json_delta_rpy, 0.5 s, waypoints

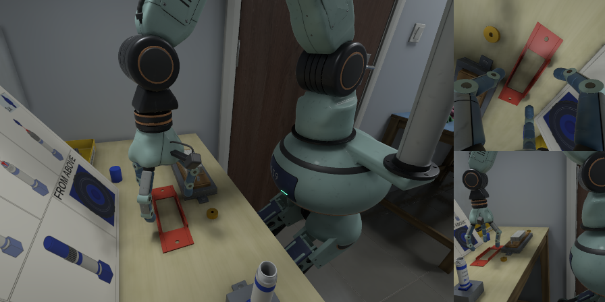R 374 105 50, -1 1 -100, 99 15 -1, 91, tips 0 -53 147, 46 26 146, -46 27 146. Base. Camera 360 469 337, -27 -85 -45, -96 27 7

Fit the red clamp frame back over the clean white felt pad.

{"arm": {"position": {"x": 0.0, "y": 0.0, "z": -34.1}, "thumb": {"thumb_x": 0.0, "thumb_y": -0.7, "thumb_z": 0.1}, "index": {"index_x": 0.1, "index_y": 0.5, "index_z": -0.2}, "middle": {"middle_x": -0.6, "middle_y": -0.1, "middle_z": -0.2}}}
